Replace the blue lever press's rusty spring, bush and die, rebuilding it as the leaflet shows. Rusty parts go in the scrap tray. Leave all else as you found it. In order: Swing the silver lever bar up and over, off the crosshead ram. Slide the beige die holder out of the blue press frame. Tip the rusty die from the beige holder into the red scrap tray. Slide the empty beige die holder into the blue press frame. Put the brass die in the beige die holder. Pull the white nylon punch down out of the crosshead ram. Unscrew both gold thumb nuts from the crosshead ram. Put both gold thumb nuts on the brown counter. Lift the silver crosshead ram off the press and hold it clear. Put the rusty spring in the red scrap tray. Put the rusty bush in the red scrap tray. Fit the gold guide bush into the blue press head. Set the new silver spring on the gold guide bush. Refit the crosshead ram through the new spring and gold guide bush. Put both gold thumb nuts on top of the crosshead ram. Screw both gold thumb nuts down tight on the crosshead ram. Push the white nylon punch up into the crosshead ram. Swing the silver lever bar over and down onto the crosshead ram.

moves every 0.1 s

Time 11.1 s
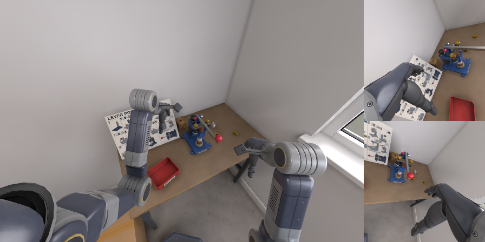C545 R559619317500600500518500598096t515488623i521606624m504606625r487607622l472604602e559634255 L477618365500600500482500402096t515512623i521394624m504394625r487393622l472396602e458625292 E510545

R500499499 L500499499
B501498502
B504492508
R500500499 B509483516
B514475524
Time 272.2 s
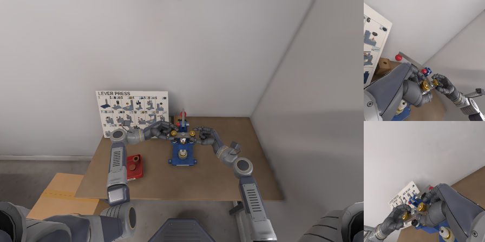C549 R512631344404513524525500597023t515520625i515573625m506544574r490540565l478539559e556635227 L488631345594512467467500406022t515479624i515427625m507456574r490459566l479461560e449634262 E500549

R500499502500482500500r500500501 L498493500
R500499502500482500500 L496488500
R500500502500482500500 L495485500
R499500502500482500500 L496486500
R499499502500481500500 L498492500
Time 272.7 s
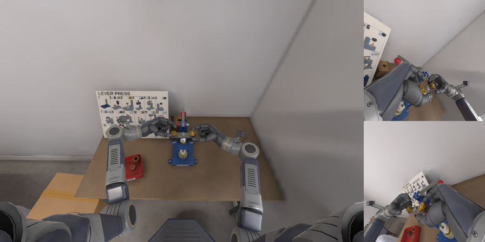C549 R511631345401512491491500600023t515521625i515573625m506544574r490540566l478539560e546637246 L486625346594512467467500406022t515479624i515427625m507456574r490459566l479461560e448634264 E500549

R499499502500482500500
R499499502500483499500 L500499499
R499499501501486499500
R500499500501492500500
R500500499500497500500
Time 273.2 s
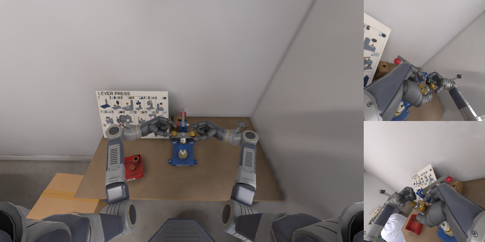C549 R511631345406512468468500595023t515521625i515573625m506544574r490540566l478539560e543634263 L486625345594512467467500406022t515479624i515427625m507456574r490459566l479461560e448634264 E500549

hold
hold
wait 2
R499499500
R498499500
R498499499
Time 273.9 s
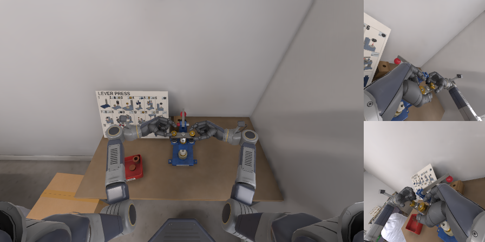C549 R511631345406513468468500595023t515521625i515573625m506544574r490540566l478539560e543634264 L486625345594512467467500406022t515479624i515427625m507456574r490459566l479461560e448634264 E500549

hold
hold
Rt500503500
R499500498t500511500i500491501
Rt500513500i500489501
Rt500511500i501488500
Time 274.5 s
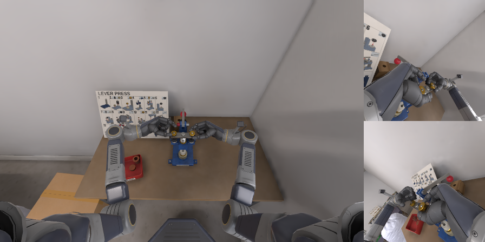C549 R510631345406513468468500595012t515529625i515567626m506544574r490540566l478539560e542634264 L486625345594512467467500406022t515479624i515427625m507456574r490459566l479461560e448634264 E500549

Rt501512496i502488496m500500499r500500499
R500499499t503527488i505473488m500500497r500500497l501500497
Rt505538480i507463480
Rt505540479i508461479m500500497r500500497
Rt506541479m500500497r500500497l501500498
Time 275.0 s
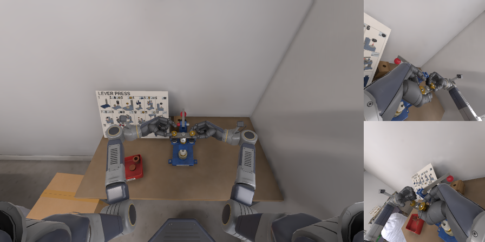C549 R510631345406513468468500595008t515531624i515564625m506544571r490540563l479539557e543634264 L486625345594512467467500406022t515479624i515427625m507456574r490459566l479461560e449634264 E500549

Ri508461478m500500497l501500498
Rm500500497r500500497l500500498
Rm500500497l500500498
R501499499500501500500m500500497r500501497l500500498
R501499498500506500500
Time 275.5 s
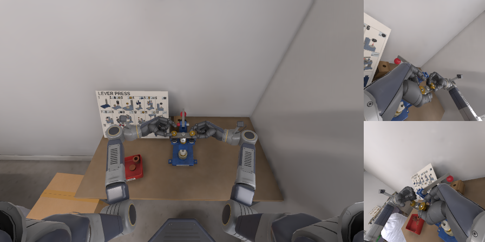C549 R510631345406513469468500595008t515531624i515564625m507544566r490540559l479539554e543634263 L486625345594512467467500406022t515479624i515427625m507456574r490459566l479461560e449634264 E500549

R502499498500511500500m500500497r500501498l500501498
R502499497500512500500
R502499497500512501500
R501499499500508501500m500501499r499501499l500501499
R501499500
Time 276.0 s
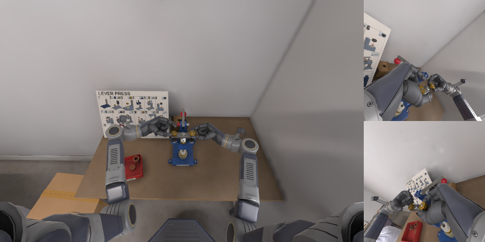C549 R510631345402512486486500599008t514532624i515566625m507544563r490541557l478541552e544636252 L486625346594512467467500406022t515479624i515427625m507456574r490459566l479461560e449634264 E500549

hold
R501499500501501500500t507539480r500502499l500501500
hold
hold
R502499500500506500500
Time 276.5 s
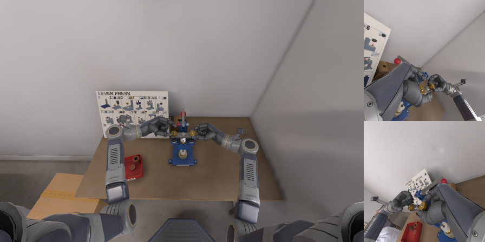C549 R510631345402513487487500599008t514532624i515566625m507545563r490543556l478542551e544636251 L486625346594512467467500406022t515479624i515427625m507456574r490459566l479461560e449634264 E500549

R503499499500512500500
R503499498500514500500
R502499498500513500500
R503499499500509501500
hold
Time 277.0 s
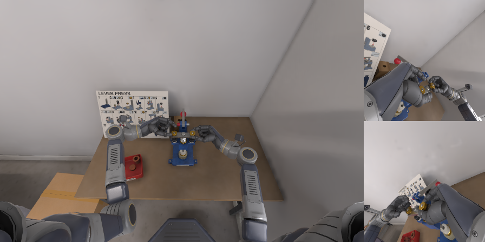C549 R511631344401513505505500600008t514532624i515566625m507545563r490543556l478542551e549637240 L486625346594512467467500406022t515479624i515427625m507456574r490459566l479461560e449634264 E500549

hold
R504499499501507500500
R505499498501512500500
R505500497500514500500
R504500497500513500500
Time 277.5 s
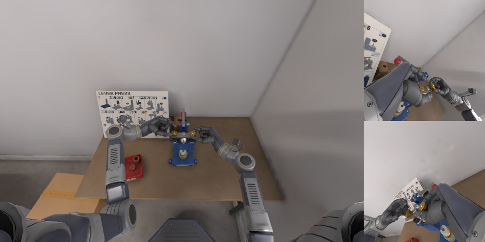C549 R511631344403512519519500598008t514532624i515566625m507545563r490543556l478542551e554636232 L486625346594512467467500406022t515479624i515427625m507456574r490459566l479461560e449634264 E500549

R505499498500509500500
R505499499
hold
hold
R505500498500507500500e510497491
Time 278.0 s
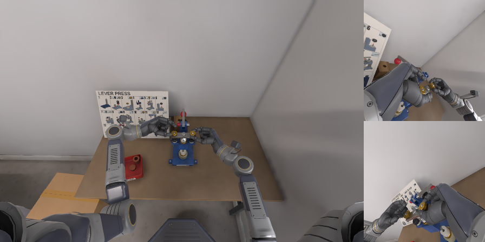C549 R511631344404512524525500597008t514532624i515566625m507545563r490543556l478542551e556635229 L486625346594512467467500406022t515479624i515427625m507456574r490459566l479461560e449634264 E500549

R505500497500512500500
R505500496500514500500
R504500496500514500500
R505499497501510500500
hold
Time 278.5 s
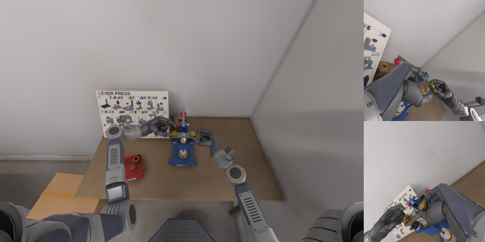C549 R511631343410512541542500591008t514533623i515567625m507545563r490543556l478542551e562633222 L486625346594512467467500406022t515479624i515427625m507456574r490459566l479461560e449634264 E500549

R505500498500502500500t508537481
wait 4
Rt508536482i508460479
Rt503518493i503479493
Rt500499500i500501500
Rt500498500i500502500
R505500499t500498500i500502500
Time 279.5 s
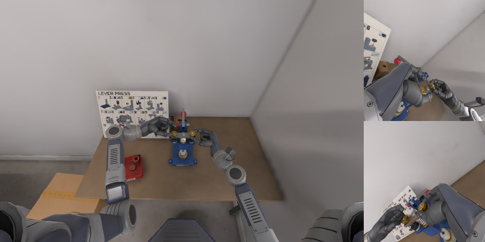C549 R512631343410512542543500590011t514530624i515568626m507545563r490543556l478542551e562633222 L486625345594512467467500406022t515479624i515427625m507456574r490459566l479461560e449634264 E500549

Rt500497500i500504500
Rt500490500i500507500m500499503r500498502l500499502
Rt501490501i500503500m500499506r500499503l500499503
Rt501494501m500500506r500498507l501498505
Rm499500506r500500505l501499503
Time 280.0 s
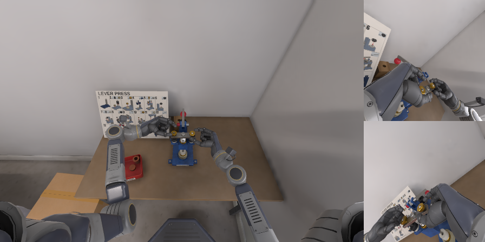C549 R512631344411512543543500590023t514520624i515574626m507544568r490542560l478541554e562633222 L486625346594512467467500406022t515479624i515427625m507456574r490459566l479461560e448634264 E500549

Rm499500505r500500502
Rm500499504r500500502l500500502
Rm500500502
R500500500500496500500m500500502r500500502
R500500501500490500500m500500501r500500502l500500501
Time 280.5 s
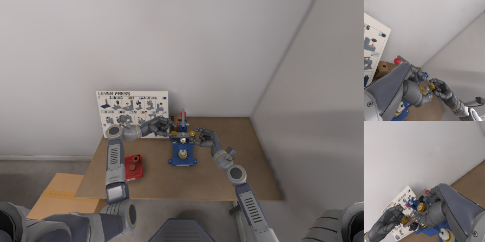C549 R512631344410513542543500591023t515520625i515574626m506543573r490541564l478540557e562633223 L486625346594512467467500406022t515479624i515427625m507456574r490459566l479461560e448634264 E500549

R499499502500486500500
R500499503500483500500r500499501l501500501
R500499503500482500500r500499501
R499499502500482500500
R499500502500482500500l500499501
